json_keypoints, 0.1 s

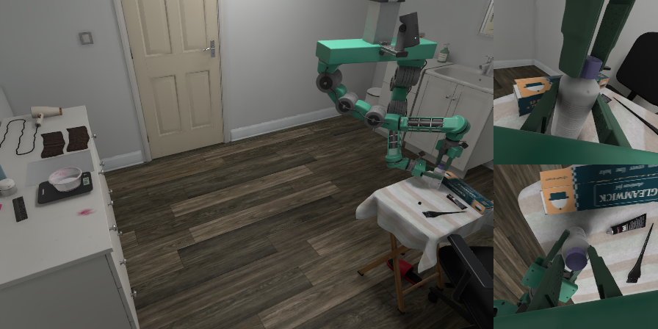R 422 261 787, 0 0 -100, 98 18 0, 40. L 432 272 742, 63 77 -9, 78 -63 0, 51. Base. Camera 1577 -1003 1704, -82 16 -55, 19 98 0
{"right": {"points": [422.6, 260.8, 906.7, 392.6, 255.7, 786.8, 452.1, 266.3, 786.7]}, "left": {"points": [356.7, 179.1, 752.6, 459.8, 249.3, 741.9, 404.7, 294.2, 742.0]}, "base": [0.0, 0.0, 0.000]}

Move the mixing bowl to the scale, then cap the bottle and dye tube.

{"right": {"points": [422.9, 261.1, 906.7, 399.2, 241.7, 786.8, 445.8, 280.3, 786.6]}, "left": {"points": [356.8, 179.3, 752.5, 457.4, 251.5, 742.0, 407.2, 292.4, 742.0]}}
